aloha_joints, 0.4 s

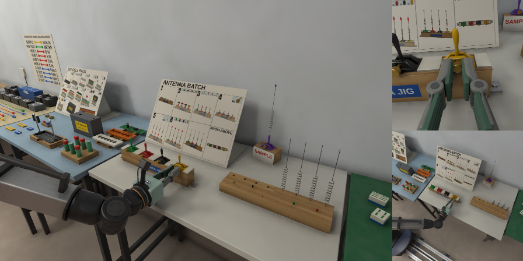R joints -32 67 137 137 104 -61 66, 625 587 60, 0 100 0, 100 0 -4, 11. Torso joints 652. Base. Camera 1034 119 476, -51 76 -41, 83 55 -2
[-0.559, 1.176, 0.137, 0.137, 1.809, -1.058, 1.152, 0.11, 0.652, 0.000, 0.000, 0.000]

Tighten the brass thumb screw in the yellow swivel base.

[-0.560, 1.176, 0.137, 0.137, 1.805, -1.055, 2.336, 0.07, 0.652, 0.000, 0.000, 0.000]
